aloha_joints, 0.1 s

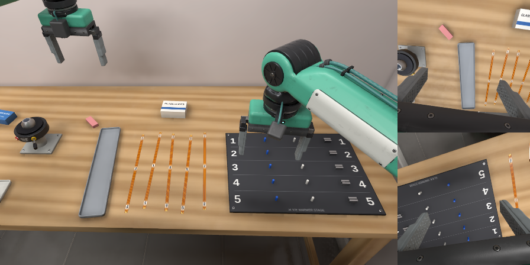R joints 118 70 -104 114 104 -97 44, 492 -380 169, 0 0 -100, 0 100 0, 110. L joints 116 22 -100 72 113 -97 50, 666 109 265, 0 0 -100, 0 -100 0, 110. Torso joints 502. Camera 86 -294 610, 70 12 -70, 15 -99 -2
[2.026, 0.376, -1.742, 1.259, 1.971, -1.701, 0.874, 1.00, 2.066, 1.217, -1.819, 1.987, 1.811, -1.701, 0.764, 1.00, 0.502]

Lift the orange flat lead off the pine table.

[2.026, 0.376, -1.742, 1.258, 1.971, -1.703, 0.873, 1.00, 2.065, 1.216, -1.819, 1.985, 1.812, -1.701, 0.762, 1.00, 0.502]
